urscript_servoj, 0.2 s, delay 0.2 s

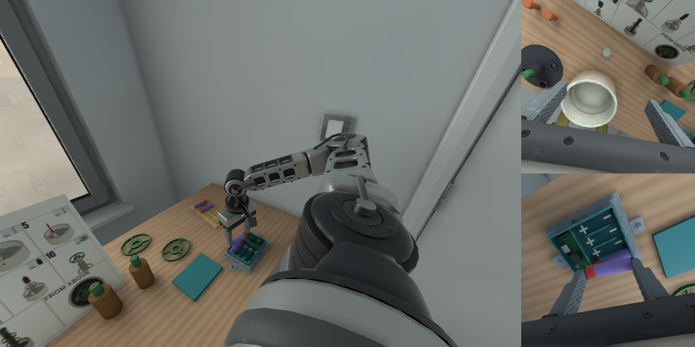R joints 96 95 -117 117 -102 70 -135, 311 -431 873, 4 -1 -100, 36 93 1, 64. L joints 106 10 -98 72 -74 90 -111, 494 15 1062, 0 0 -100, 15 -99 0, 110. Torso joints 430. Base. Camera 77 -83 1331, 36 -80 -48, -91 -40 0
servoj([1.6788, 1.6548, -2.0367, 2.0383, -1.7747, 1.2207, -2.3534]) # right
rq_move(107) # right
servoj([1.8487, 0.1803, -1.7041, 1.2529, -1.2836, 1.5792, -1.9341]) # left
rq_move(0) # left
set_torso([0.430])
set_base([0.000, 0.000, 0.0000])

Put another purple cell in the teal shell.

servoj([1.7552, 1.6632, -2.1362, 2.0576, -1.7757, 1.2371, -2.5431]) # right
rq_move(135) # right
servoj([1.8450, 0.1813, -1.7066, 1.2562, -1.2863, 1.5746, -1.9325]) # left
set_torso([0.432])
set_base([0.000, 0.000, -0.0001])
